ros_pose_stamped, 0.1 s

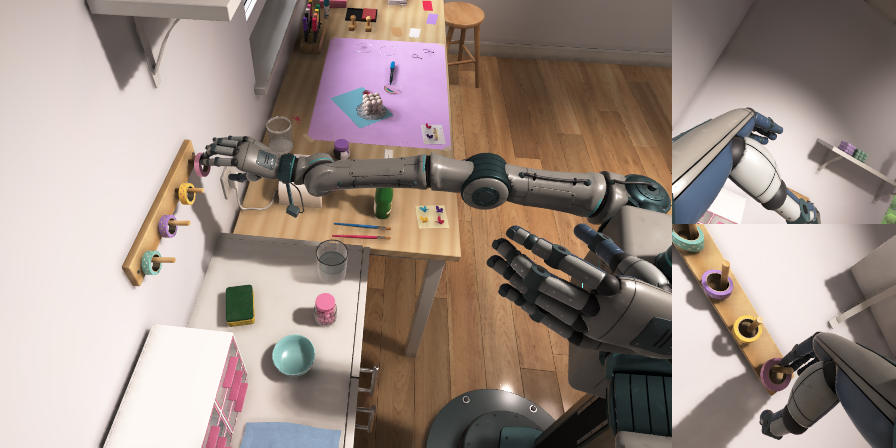R 902 -65 315, 89 -3 -45, 43 36 83, 66, tips 15 7 122, 21 88 123, 4 88 123, -12 89 120, -28 89 104. L 317 238 675, 71 -70 -14, -69 -62 -38, 93, tips 15 10 122, 21 -103 119, 4 -105 123, -13 -106 119, -28 -102 98. Camera 423 567 1027, 21 -61 -77, -95 -32 0
right_pose: {position: {x: 0.9021, y: -0.0650, z: 0.3150}, orientation: {x: 0.488, y: 0.697, z: 0.286, w: 0.440}}
right_gripper: {position: 0.0660}
right_thumb: {thumb_x: 0.0152, thumb_y: 0.0068, thumb_z: 0.1222}
right_index: {index_x: 0.0214, index_y: 0.0878, index_z: 0.1228}
right_middle: {middle_x: 0.0041, middle_y: 0.0879, middle_z: 0.1229}
right_ring: {ring_x: -0.0124, ring_y: 0.0886, ring_z: 0.1197}
right_little: {little_x: -0.0280, little_y: 0.0892, little_z: 0.1042}
left_pose: {position: {x: 0.3172, y: 0.2383, z: 0.6752}, orientation: {x: 0.627, y: -0.417, z: 0.645, w: 0.125}}
left_gripper: {position: 0.0931}
left_thumb: {thumb_x: 0.0150, thumb_y: 0.0098, thumb_z: 0.1220}
left_index: {index_x: 0.0213, index_y: -0.1034, index_z: 0.1191}
left_middle: {middle_x: 0.0040, middle_y: -0.1049, middle_z: 0.1229}
left_ring: {ring_x: -0.0126, ring_y: -0.1056, ring_z: 0.1194}
left_little: {little_x: -0.0283, little_y: -0.1015, little_z: 0.0984}

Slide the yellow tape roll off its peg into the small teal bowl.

right_pose: {position: {x: 0.8984, y: -0.0662, z: 0.3160}, orientation: {x: 0.488, y: 0.697, z: 0.286, w: 0.440}}
right_gripper: {position: 0.0665}
right_thumb: {thumb_x: 0.0154, thumb_y: 0.0068, thumb_z: 0.1222}
right_index: {index_x: 0.0213, index_y: 0.0883, index_z: 0.1228}
right_ring: {ring_x: -0.0123, ring_y: 0.0882, ring_z: 0.1195}
right_little: {little_x: -0.0279, little_y: 0.0894, little_z: 0.1043}
left_pose: {position: {x: 0.3207, y: 0.2358, z: 0.6722}, orientation: {x: 0.625, y: -0.422, z: 0.644, w: 0.126}}
